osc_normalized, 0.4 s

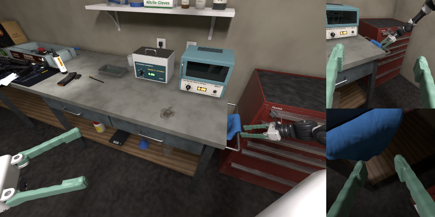R 437 -670 838, 69 33 -65, 43 -90 0, 50. L 420 81 1167, 7 -99 -7, -100 -7 -3, 124. Camera 192 -35 1459, 67 -31 -67, -42 -91 0

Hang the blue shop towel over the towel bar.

[-0.130, -0.105, 0.084, 0.000, 0.000, 0.000, -0.18, 0.000, 0.000, 0.000, 0.000, 0.000, 0.000, -1.00]
